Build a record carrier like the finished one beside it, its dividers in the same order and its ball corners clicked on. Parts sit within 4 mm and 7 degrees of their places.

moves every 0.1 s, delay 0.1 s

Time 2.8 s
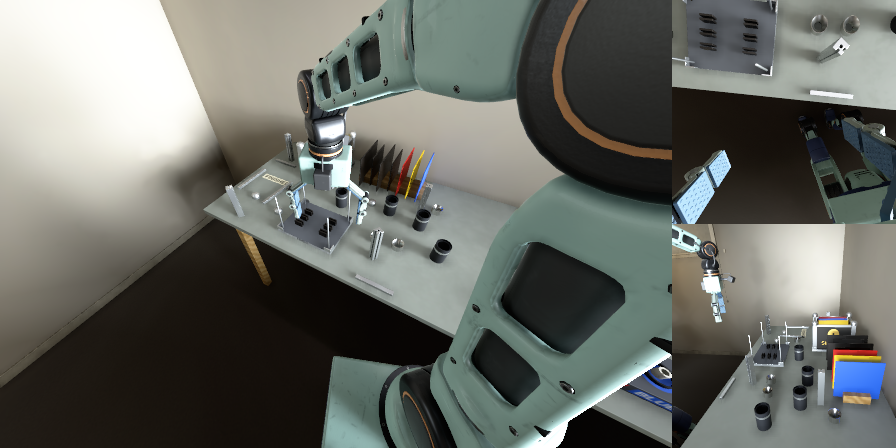C548 R494602347500600499599500486138e530502273 E508548

hold
B500501499
B501504497
B503509493
B505514490
B506517487
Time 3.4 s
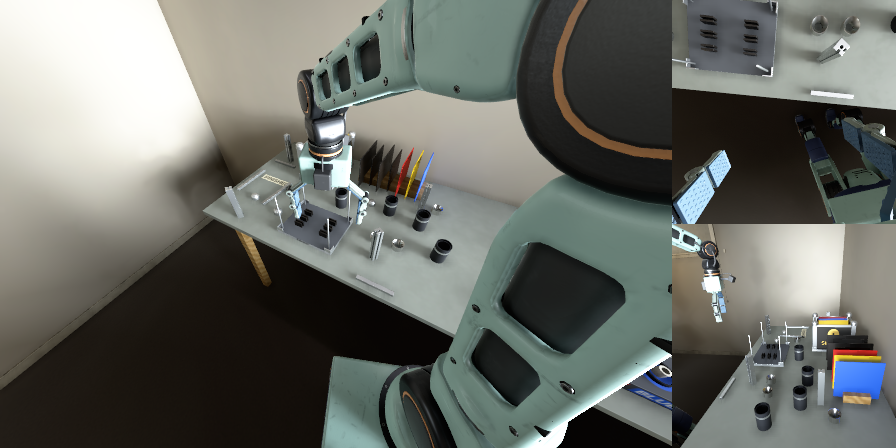C548 R494602347500600499599500486138e529502273 E508548

B507521484
B509525481
B510528479
B511530477
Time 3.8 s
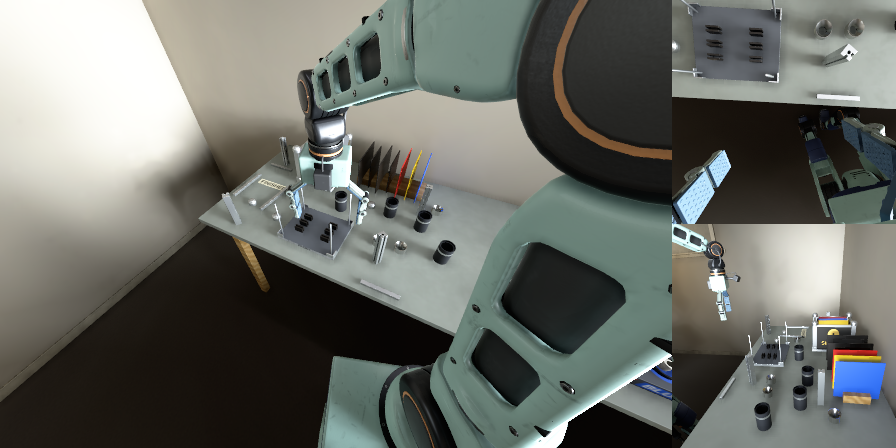C548 R494602347500600499599500486138e528502274 E508548

B511533475
B512535473
B513537472
B513537472
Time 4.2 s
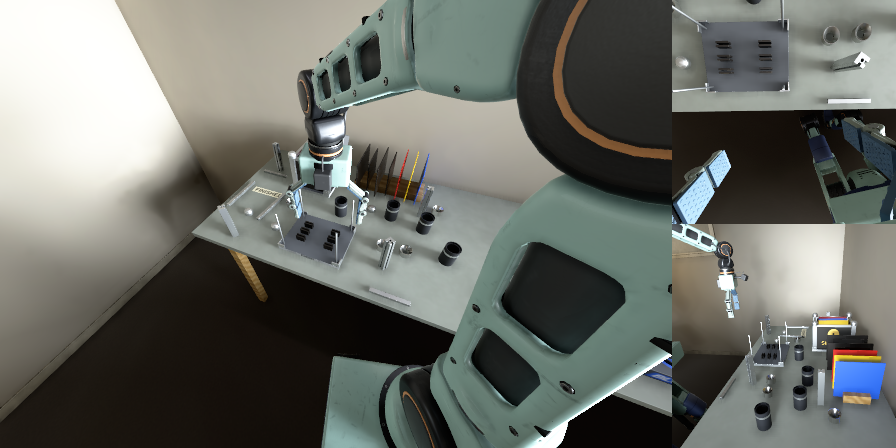C548 R494602347500600499599500486138e528502274 E508548

B513537471
B513537471
B513536472
B513535473
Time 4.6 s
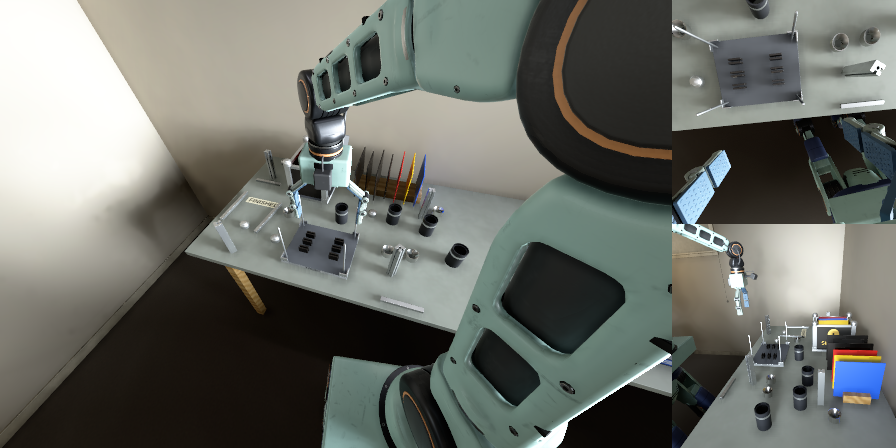C548 R494602347500600499599500486138e528502274 E508548

B512533474
B511531476
B510529478
B509526480
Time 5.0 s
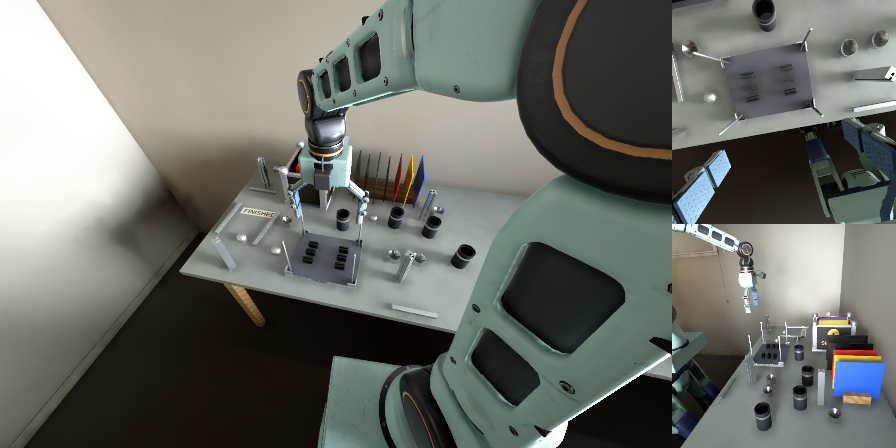C548 R494602347500600499599500486138e528502274 E508548

B508522483
B506519486
B505515489
B504510492
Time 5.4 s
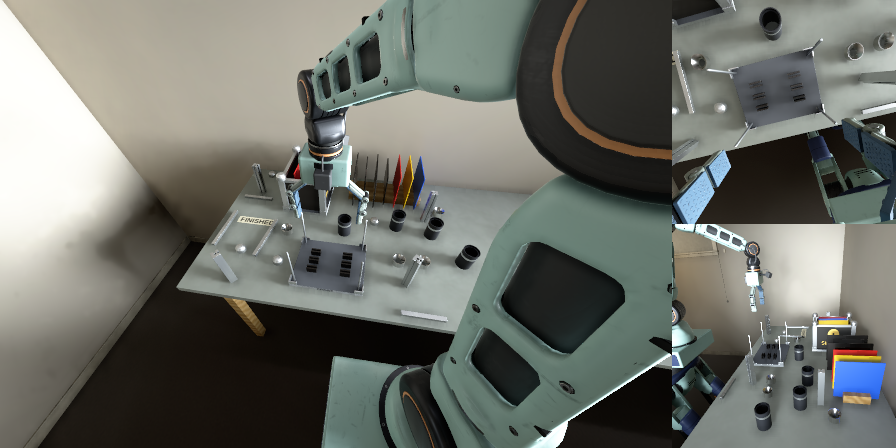C548 R494602347500600499599500486138e529502273 E508548

B502506496
hold
hold
hold
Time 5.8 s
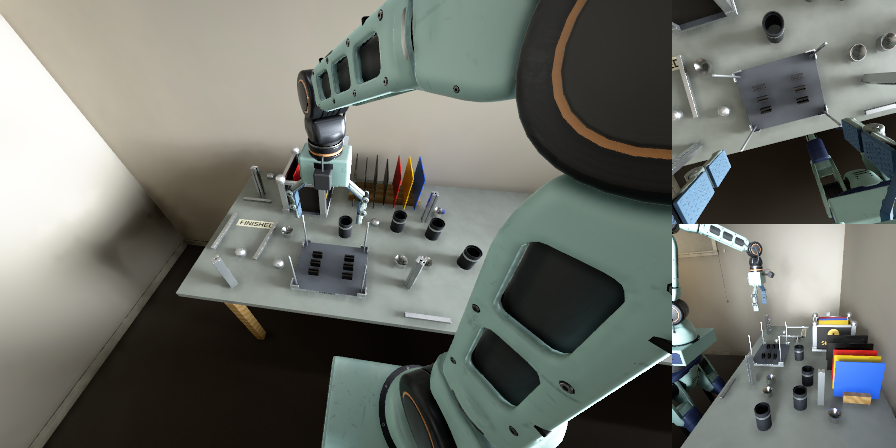C548 R494602347500600499599500486138e530502273 E508548

hold
hold
hold
E512502
E536507
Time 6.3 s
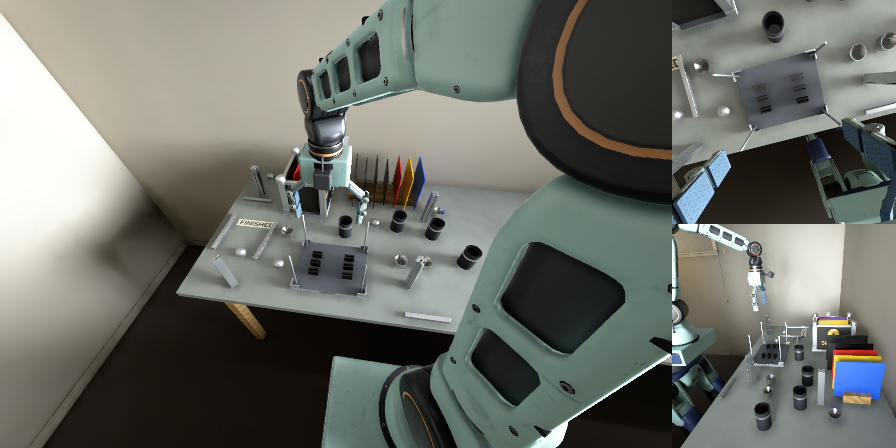C548 R495602347500600499599500486138e530502273 E508548

E562512
E575515
E566513
hold
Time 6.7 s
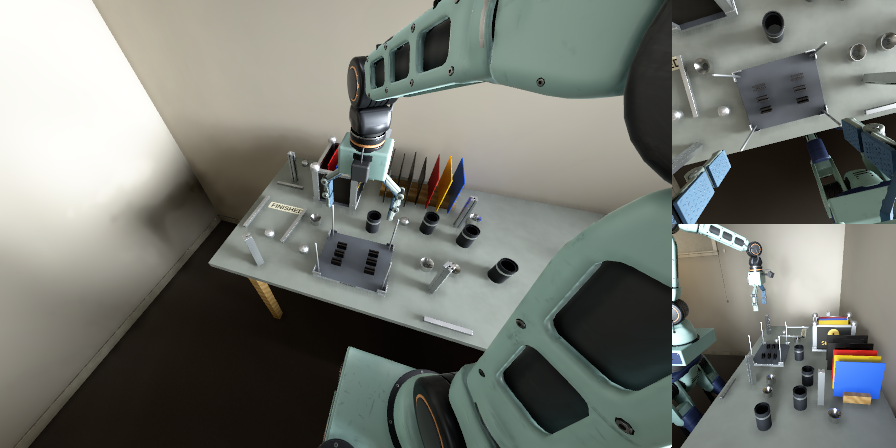C551 R527601345500600499591500459138e540501263 E524551

hold
hold
hold
hold
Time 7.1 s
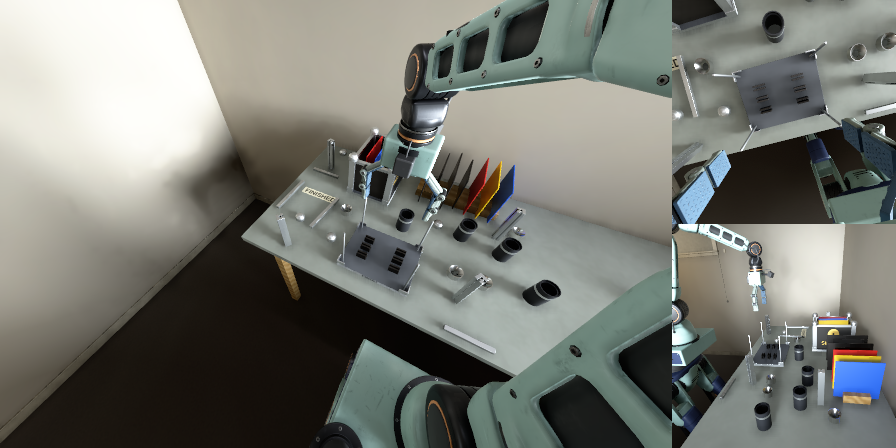C552 R534601343500600499588500453138e542501260 E528552

hold
hold
R493502502500498500460
R483506505500494500460
R469511509500489500460
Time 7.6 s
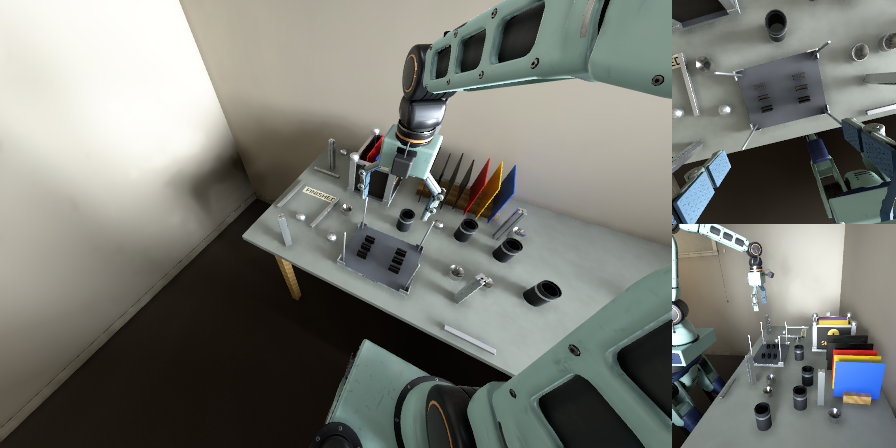C552 R531602344500600499590500456132e541501262 E528552

R456515513500485500460
R448517516500483500460
R445518517501482500460
R444519516501481500460
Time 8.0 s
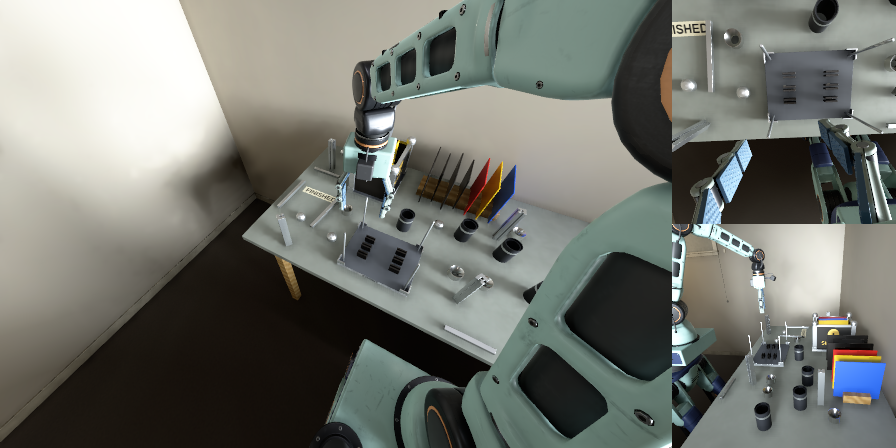C552 R507610351501600499599499484070e537505274 E528552

R443519516501481501500
R444519517501481501500
R444519517501481501500
R443519517500481501500
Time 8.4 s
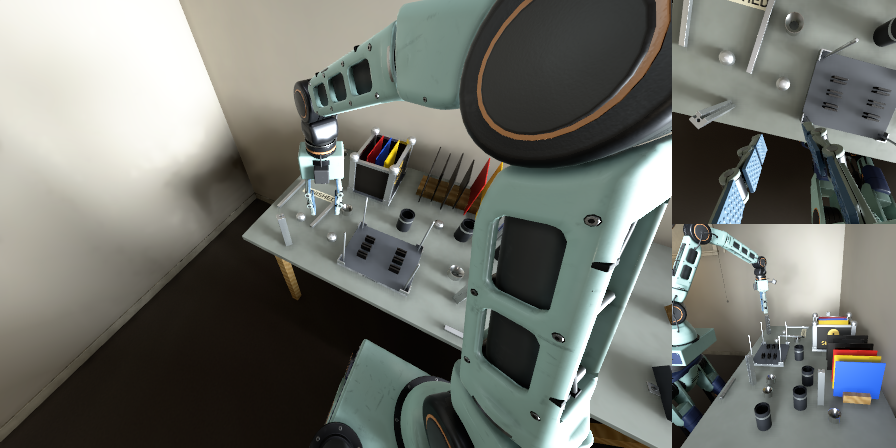C552 R485617357501600499600499509052e529513289 E528552

R444518517501481500500
R446518516501481501500
R452516514501483501500
R466511510501488501500
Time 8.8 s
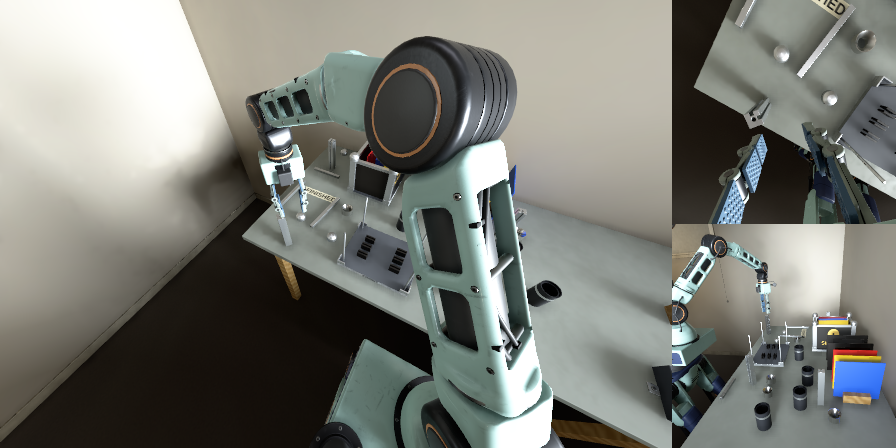C552 R462625364501600499593500536052e517526302 E528552

R478507506501493501500
R490503503
hold
hold
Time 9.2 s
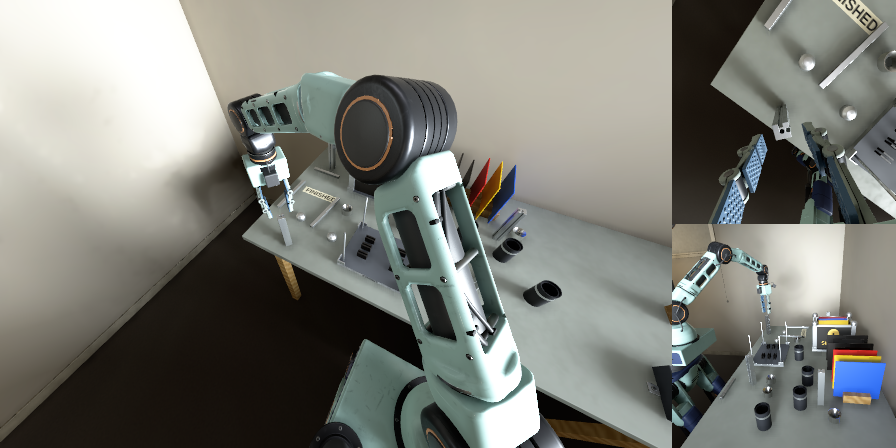C552 R456627366500600500591500542052e513530304 E528552

hold
R499505500
R498512500500501500500
R498521500
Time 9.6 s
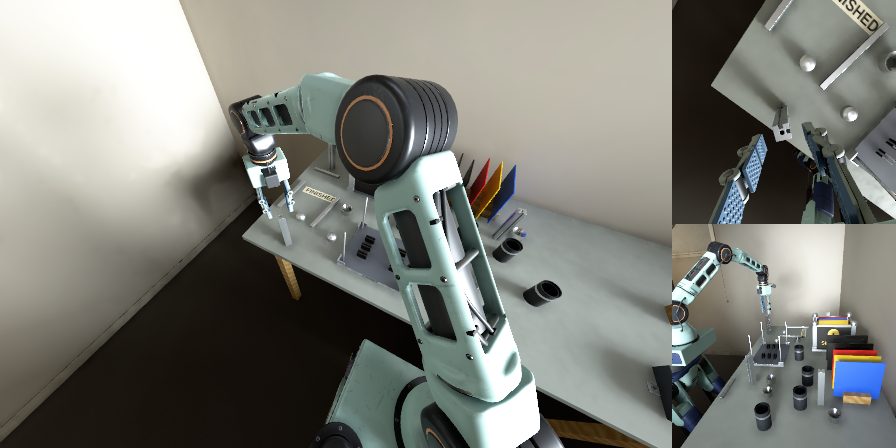C552 R456631366500600500591500541052e513531305 E528552

R498525500500501500500
R499521500
R500513500
R501506500
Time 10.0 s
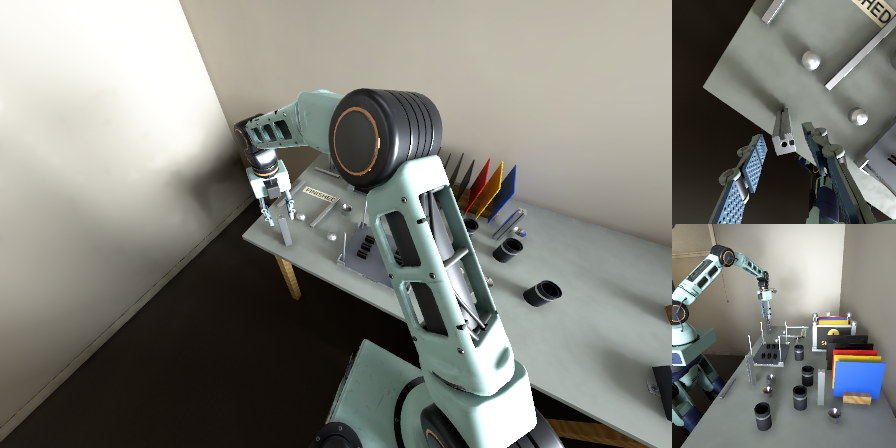C552 R456638366500600500592500540052e511534307 E528552

hold
R500500500
hold
R500500500500500500460
R500500500500500500460
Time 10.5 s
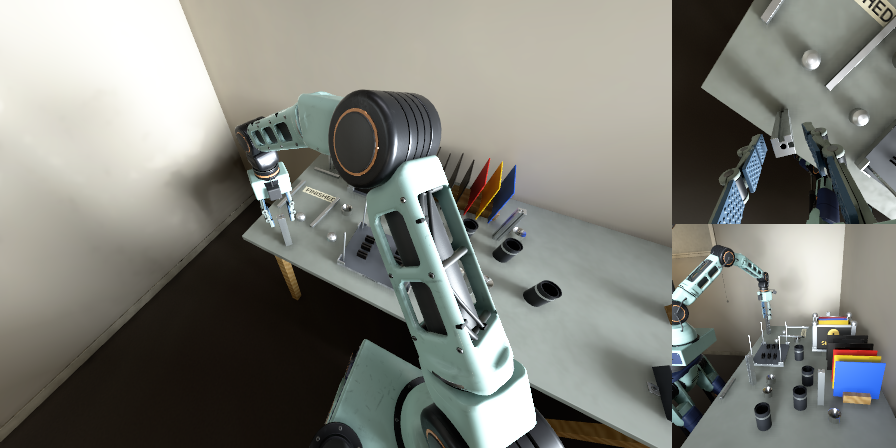C552 R456639366500600500592500540050e511534307 E528552

R500500500500500500460
R500500500500500500460
hold
hold
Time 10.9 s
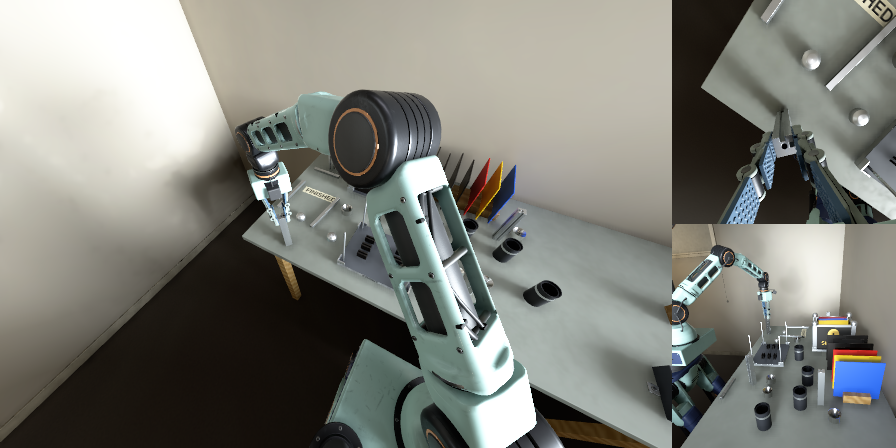C552 R456639366500600500592500540023e511534307 E528552

R500499500
R500492500
R500482500
R500467500
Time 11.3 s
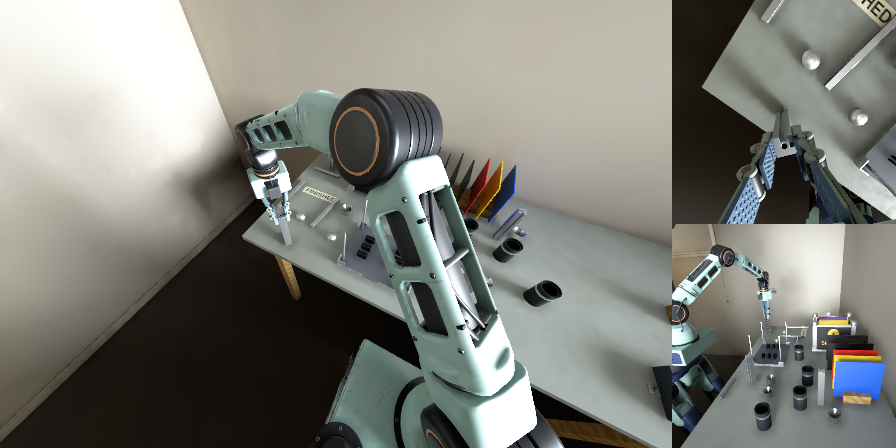C552 R456635366500600500592500540023e512533306 E528552

R500454500
R500446499
R503444498500502500500
R512450495500506500500
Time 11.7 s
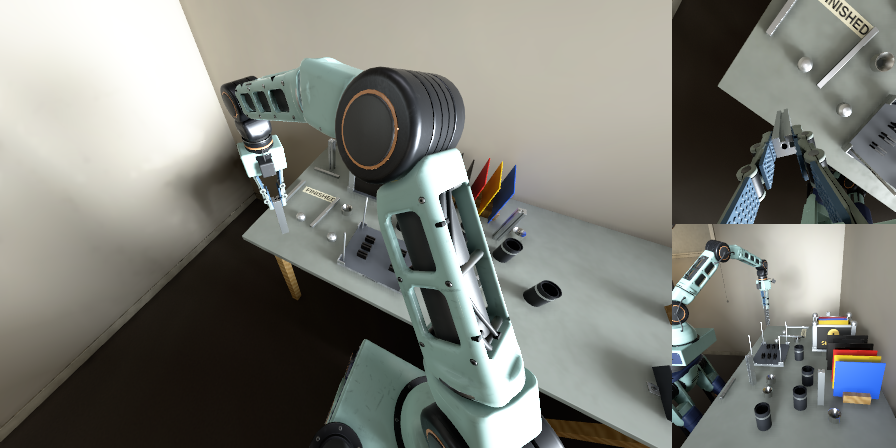C552 R457610365500600500592500538023e514527301 E528552

R524458492500512500500
R539470487500519500500
R549479483500524500500
R553484481499526500500
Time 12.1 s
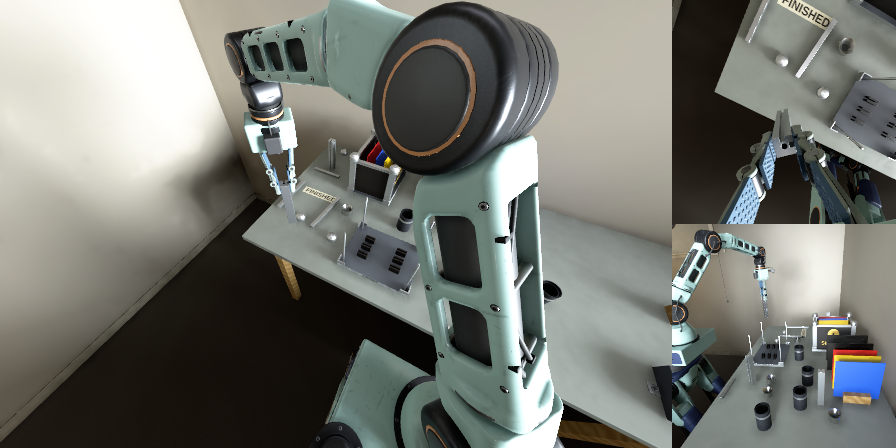C552 R471599360500600501599500514023e524515289 E528552

R552485482499526500500
R553485482499526499500
R552485482499525499500
R547487484499523499500
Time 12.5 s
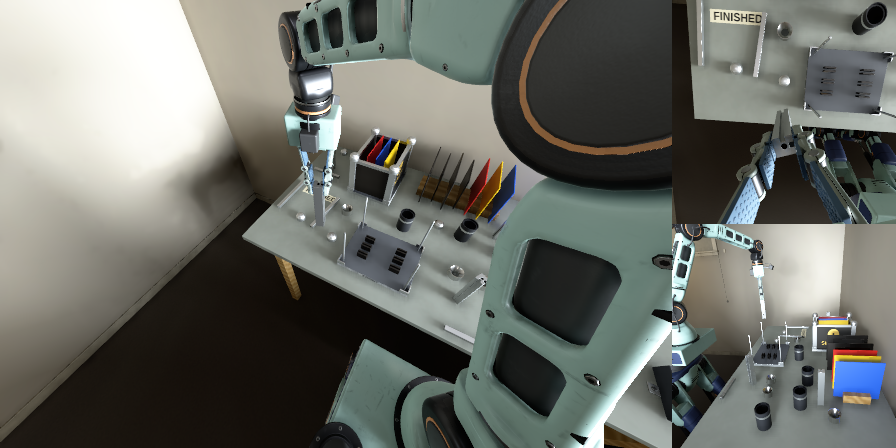C552 R497592351500600500596501471023e533505274 E528552

R541489486499521500500
R529491490499514500500
R518494494500508499500
R507498497500504499500
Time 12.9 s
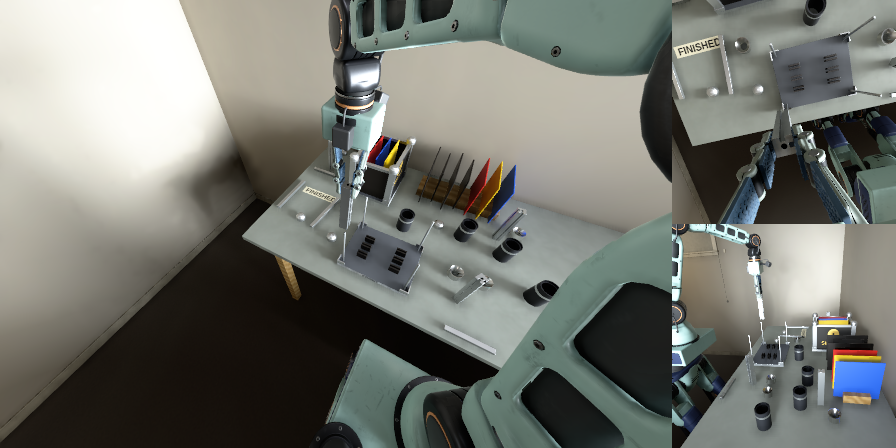C552 R507589348500600500589501454023e537502266 E528552

hold
hold
R500500501
hold
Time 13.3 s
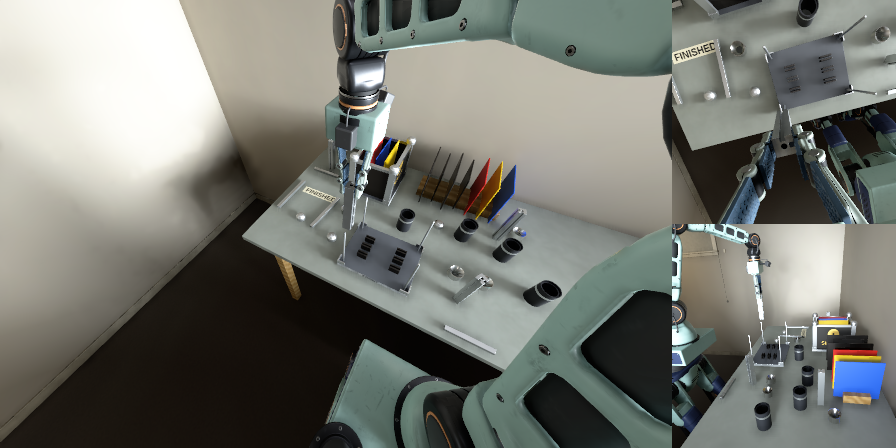C552 R508589347500600500588500453023e537502265 E528552

R497501498500500499500
R494502495499499498500
R493505495
R495508497
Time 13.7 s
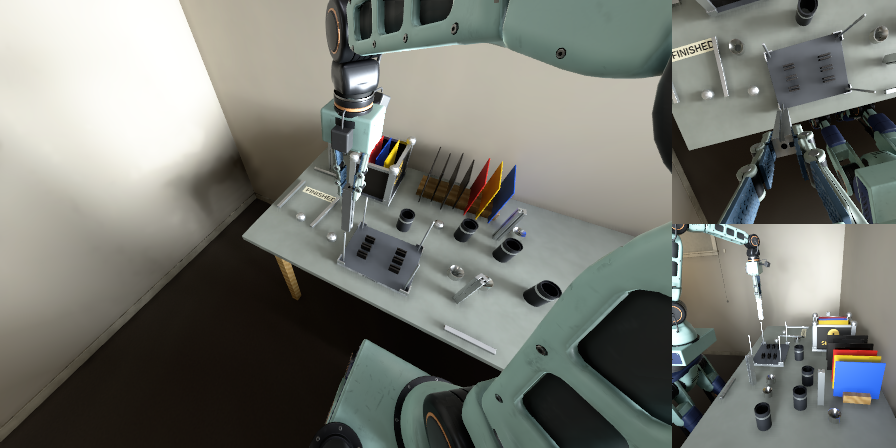C552 R506591346502600499588498453023e536502266 E528552

R498508498
R499507499
R500508500
R500512500
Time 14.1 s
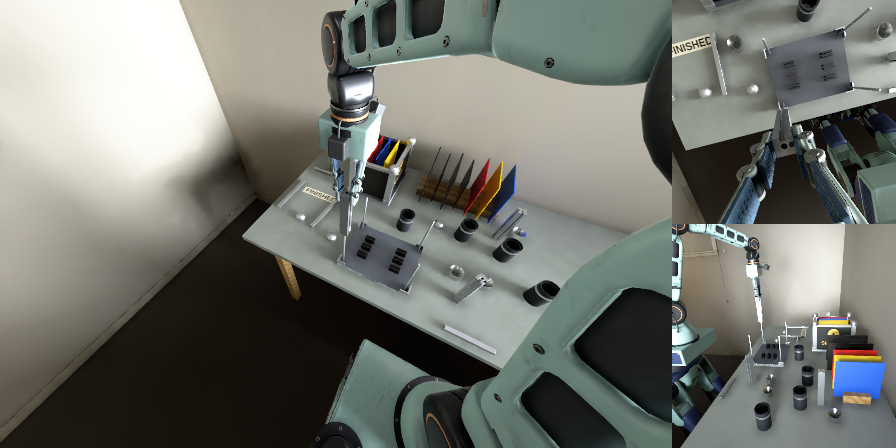C552 R506594345502600499588498453023e536502266 E528552

R500518500
R500526500
R500536500
R501544500
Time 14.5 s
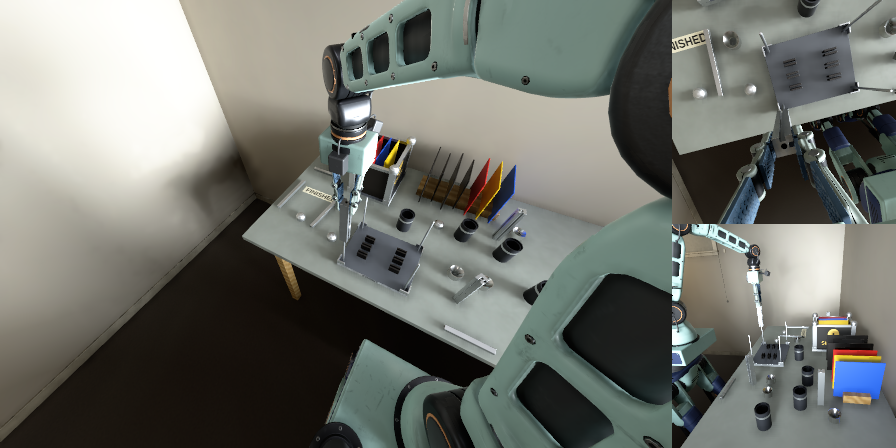C552 R506606345502600499588498453023e535503270 E528552

R501546499
R500544499
R500538499
R500531500
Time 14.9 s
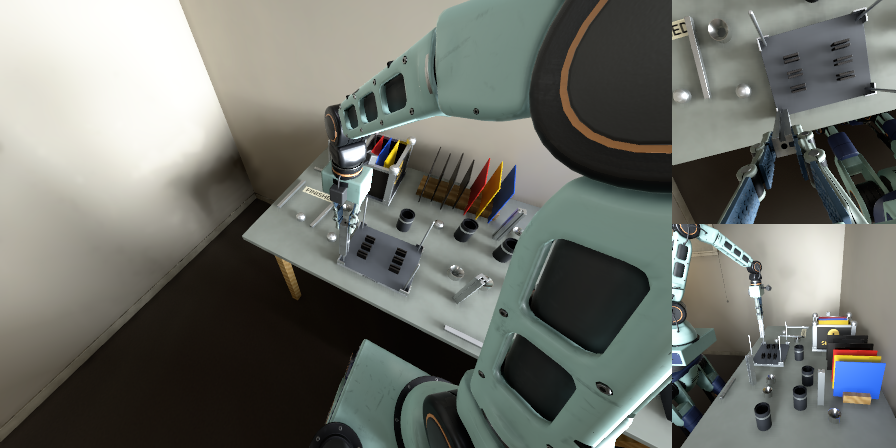C552 R506625345502600499588498453024e534507278 E528552

R500523500
R500517500
R500513500
R500510499
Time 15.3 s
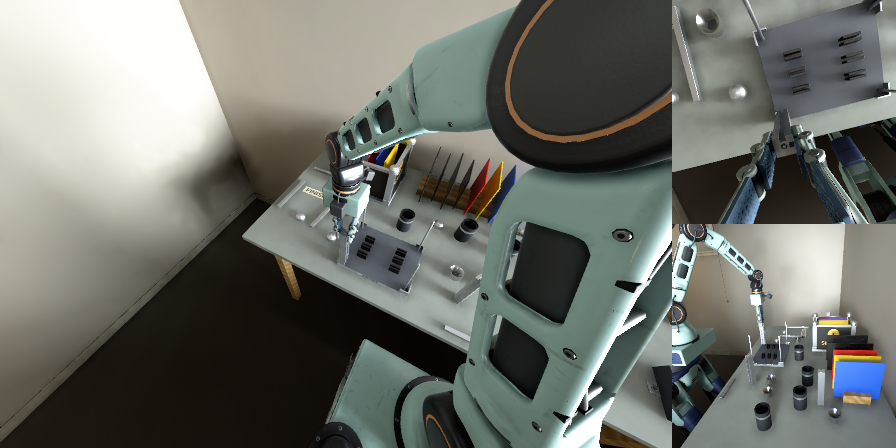C552 R506634345502600499588498453023e533509282 E528552

R500506499
hold
hold
R501502500500500500516
hold
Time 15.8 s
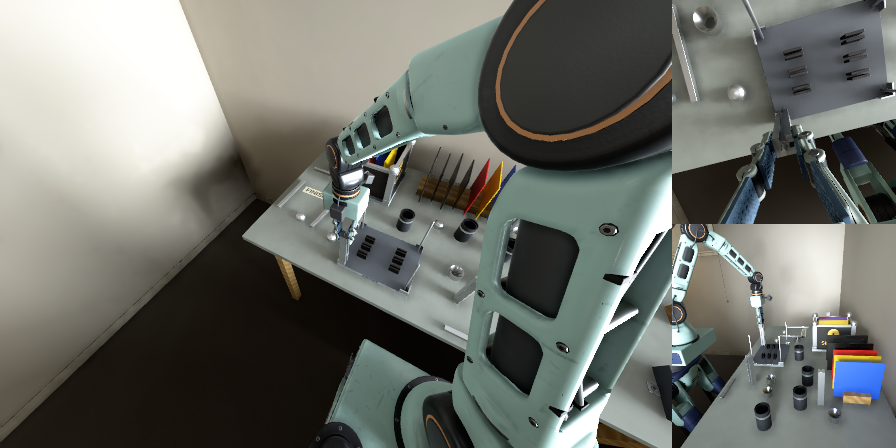C552 R506635345502600500588498453024e533509283 E528552

hold
hold
R499498500
R499492500
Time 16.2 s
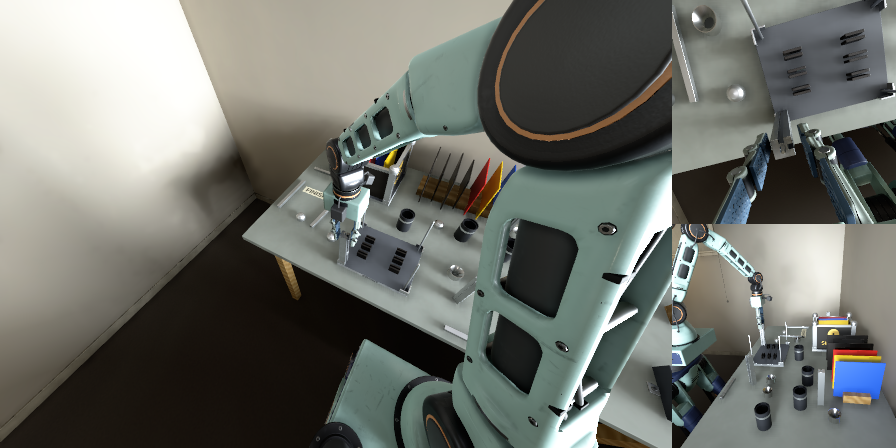C552 R506635345502600499588498453040e533509283 E528552

R500483500
R503468500
R507458499500499500512
R517463498500495500500
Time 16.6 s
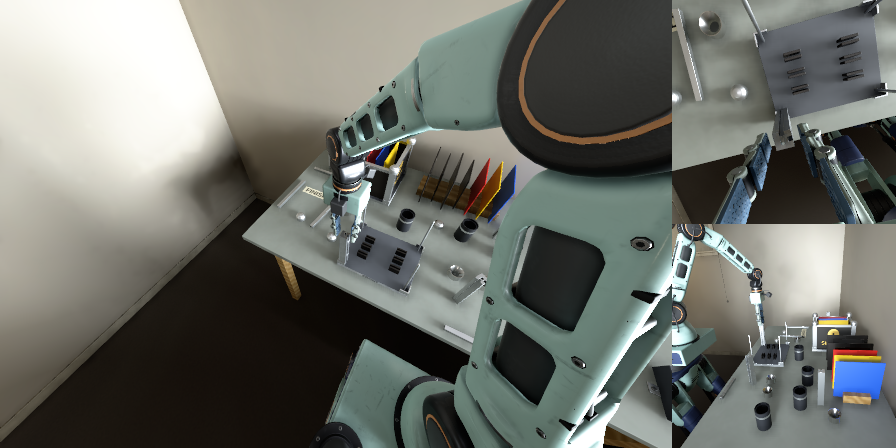C552 R507622345502600500589499454042e535506276 E528552

R526477497499493500500
R524490497499494500500
R518498498500495500500
R521502498500494500500
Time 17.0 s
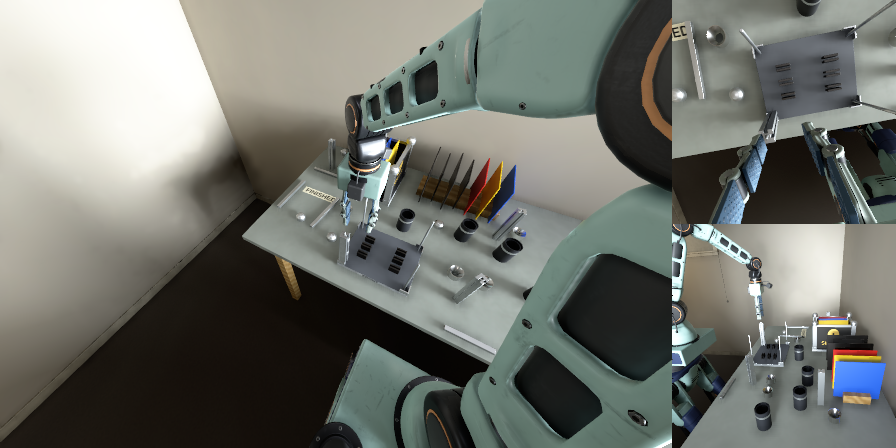C552 R515616344501600500592499461052e538503270 E528552

R530504496500492499500
R542505493500488499500
R551506490500485500500
R555507488500484500500
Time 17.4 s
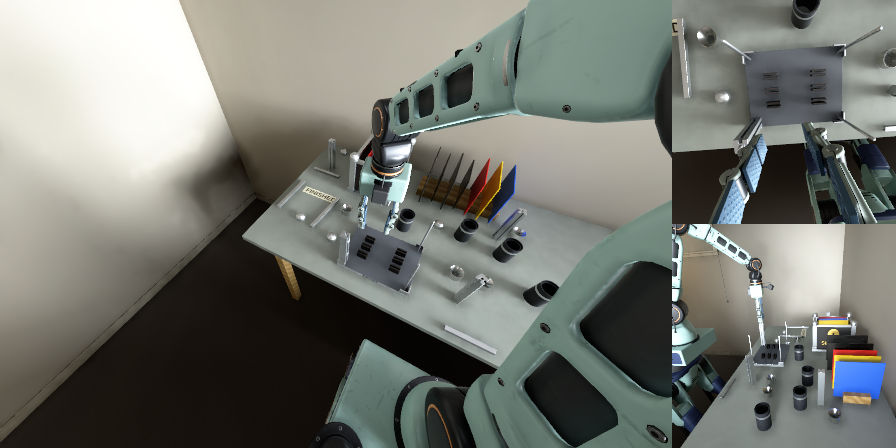C552 R531618341501600500597499476052e542502266 E528552

R556507486500484500500
R557507482499483499500
R556507480500482499500
R554508477500482499500
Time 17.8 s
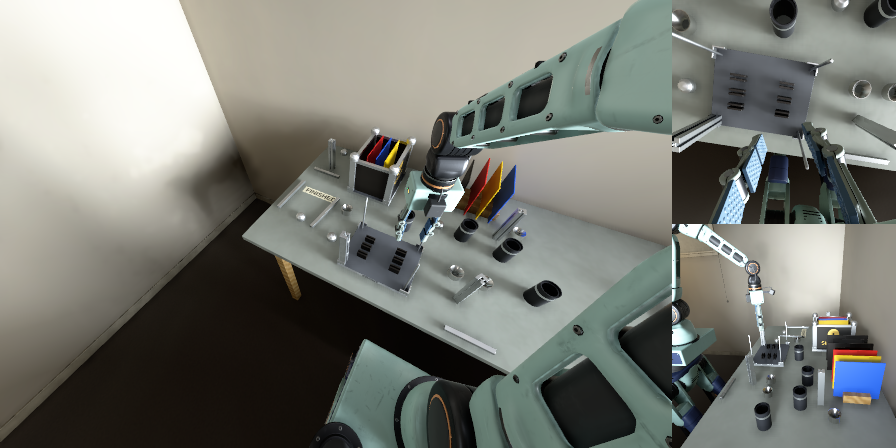C552 R555621335500600500600500501052e546501261 E528552

R552507476500483499500
R552507474499482499500
R551507472499482499500
R546507472500483499500
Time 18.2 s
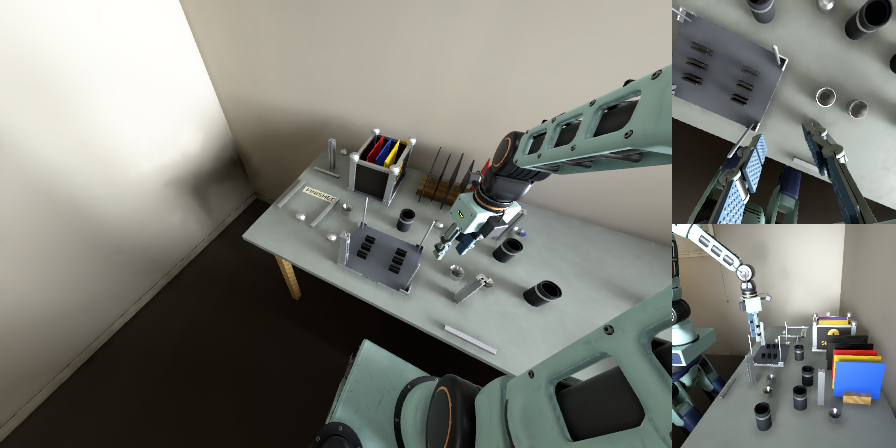C552 R578624323500600500596500527052e550501259 E528552

R540506473500485499500
R530504480499489499500
R519503488499493499500
R508501495
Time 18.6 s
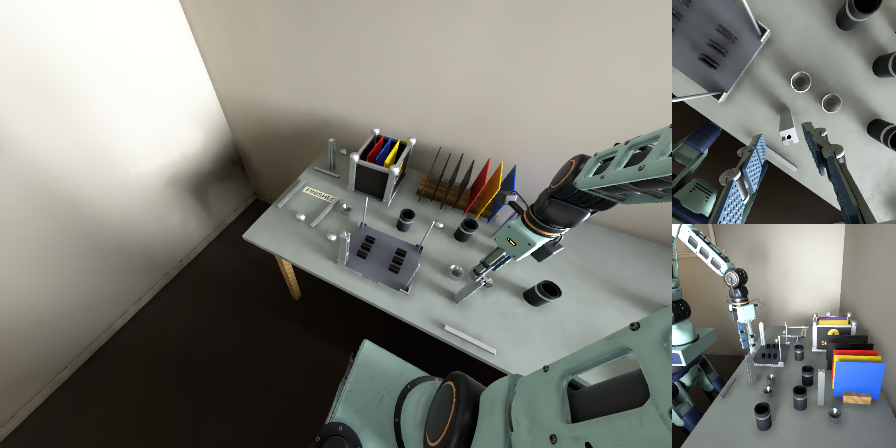C552 R594627313500600500589500546052e553501258 E528552

R502500498
hold
hold
R498506501
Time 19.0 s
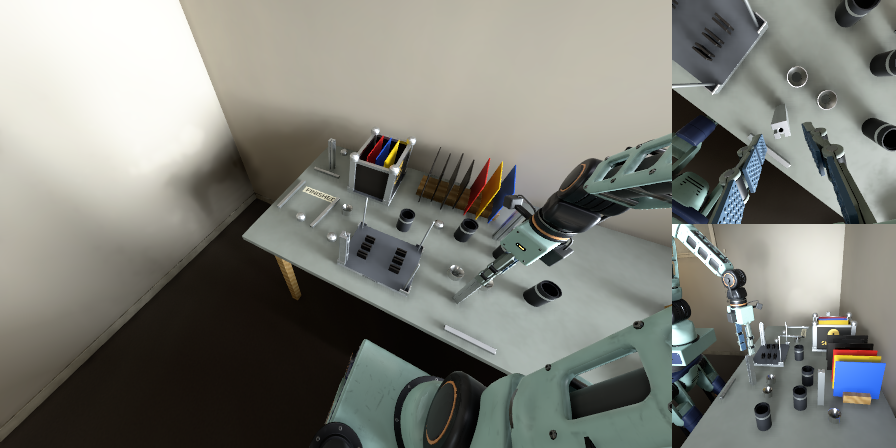C552 R595627312500600500589500546052e553501258 E528552

R496513502
R496522502
R498527501500501500500
R499522501
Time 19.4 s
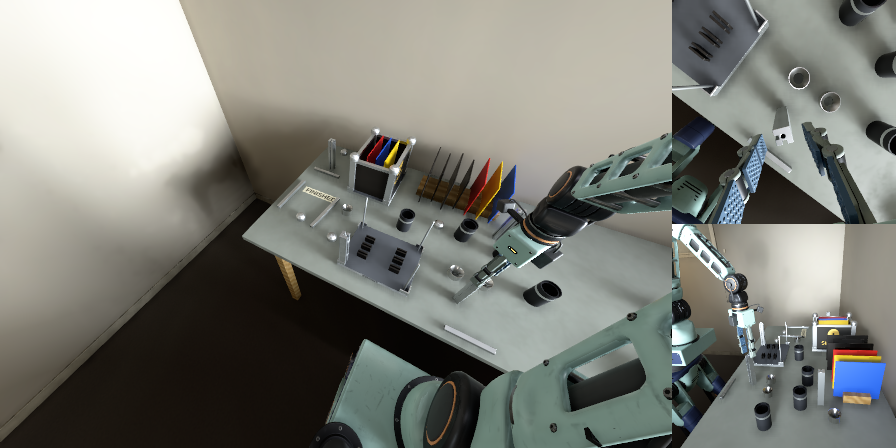C552 R593634313500600500589500546052e557503263 E528552

R500514500
hold
R500502500
hold
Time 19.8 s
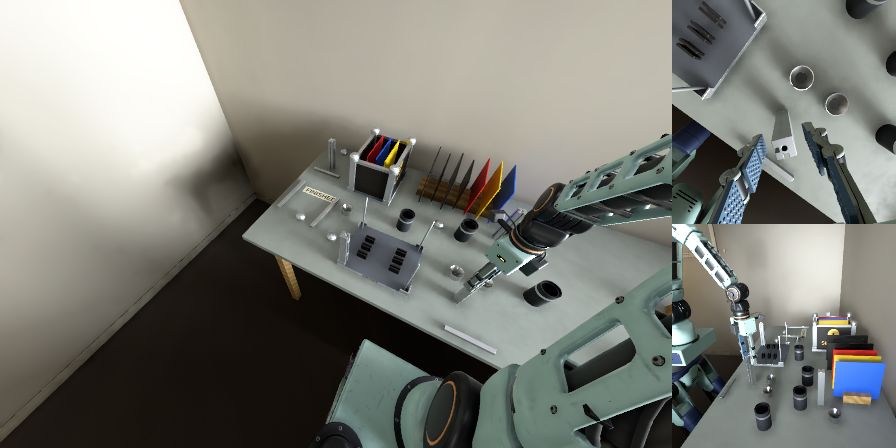C552 R593639313500600500589500545052e558503266 E528552

hold
R500500500500500500460
R500500500500500500460
R500500500500500500460
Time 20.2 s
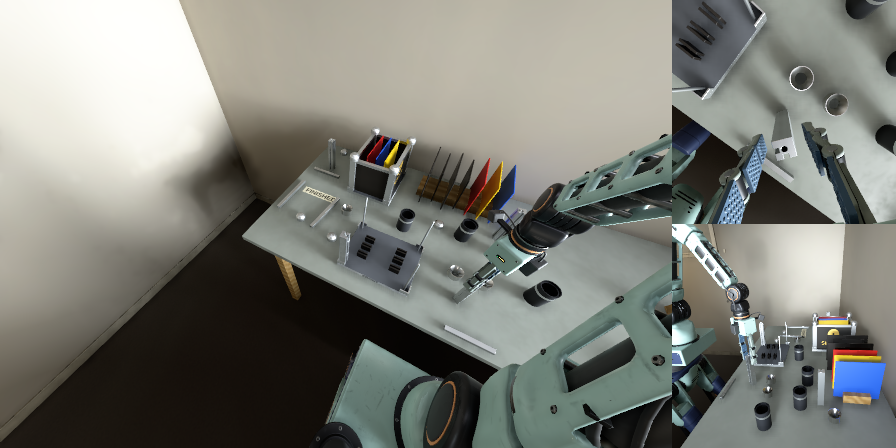C552 R593639313500600500589500545038e558504266 E528552

R500500500500500500462
hold
hold
R500498500
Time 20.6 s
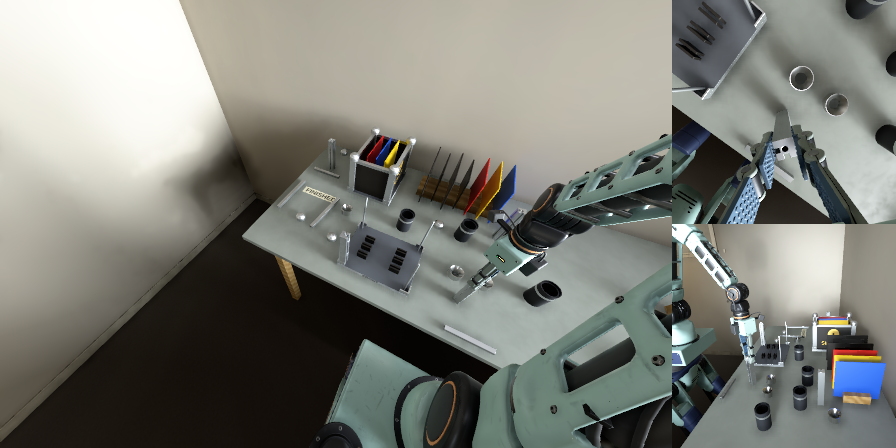C552 R593639313500600500589500545023e558504266 E528552

R500491500
R500481500
R500465500
R500452500
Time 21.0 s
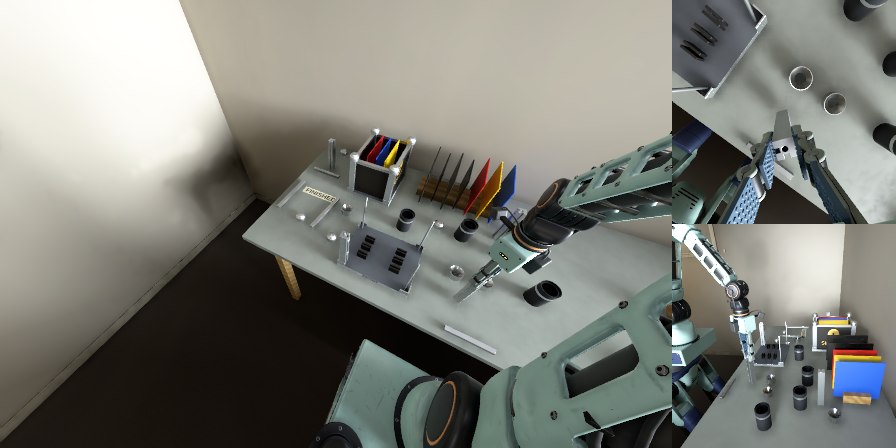C552 R593633313500600500589500545023e554502260 E528552

R500443500
R499443501500502500500
R496451505500509501500
R494462509500516501500
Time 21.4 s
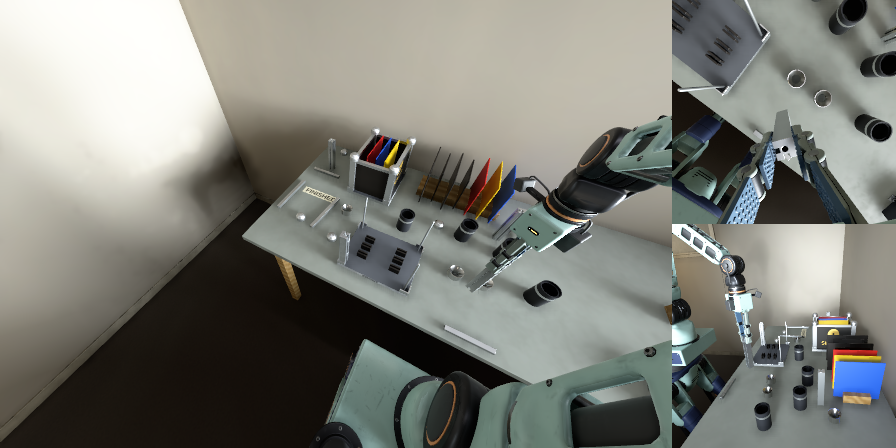C552 R593610314501600500590499543023e547499249 E528552

R495478510500516500500
R496490509500513500500
R495497508500514500500
R493497509500518500500
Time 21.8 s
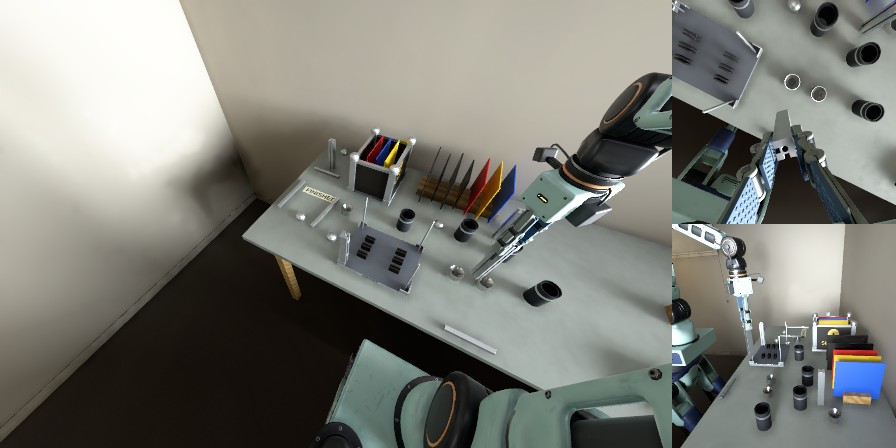C552 R590601318500600500598500518023e546499248 E528552

R490494512500526500500
R487492515501534501500
R484492515501538501500
R482492512500540501500
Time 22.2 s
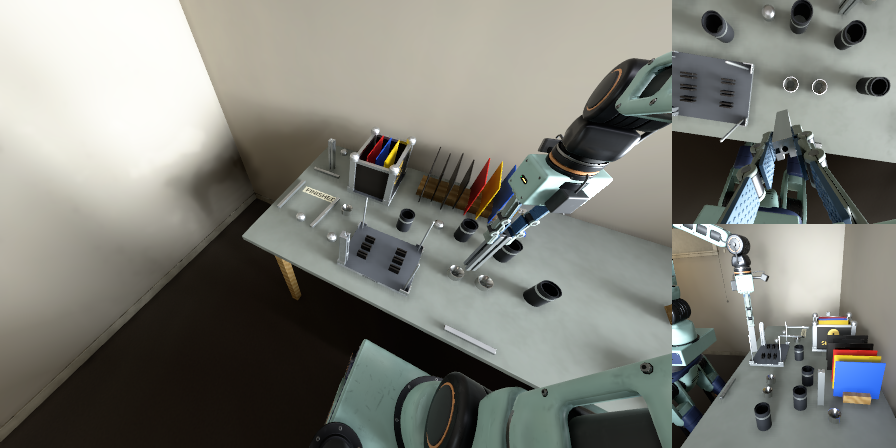C552 R586599323500600500598500479023e546499250 E528552

R481492509500540500500
R481492506501540500500
R479491503501541501500
R478491500500541501500
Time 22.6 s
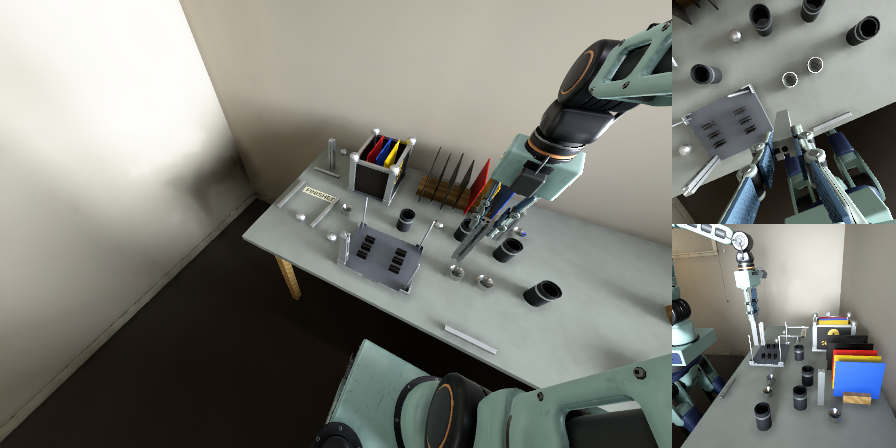C552 R578595327501600500568500427023e544499248 E528552

R478492497500540501500
R477492494500540501500
R475492490500541501500
R475492488500540501500
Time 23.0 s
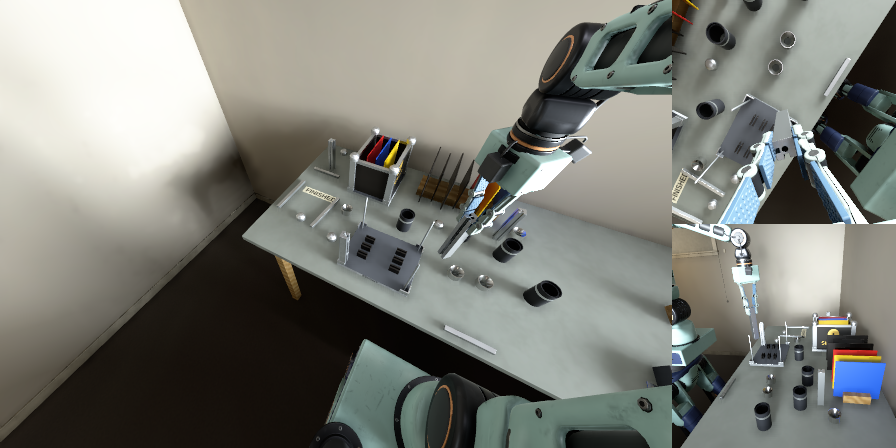C552 R568592325500600500514500401023e541499243 E528552

R475492487500538500500
R477493486500534500500
R483495489500525501500
R490497494500515501500e500501491
